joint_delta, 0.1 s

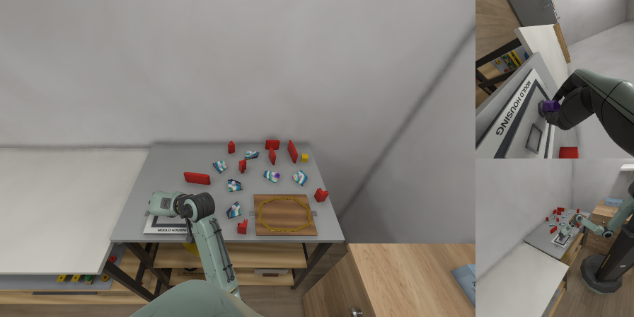R joints -78 7 118 31 -77 -68, 85 559 48, 16 52 -84, -80 56 20, 12, tips 20 35 148, 20 79 150, 8 54 75, -14 52 67. Torso joints 595. Base. Head 56 45. Camera 76 68 728, 40 59 -71, 83 -56 0

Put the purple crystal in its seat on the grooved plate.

R502498495503502498488t501511497i501489497m500499501r500500500 B500500500
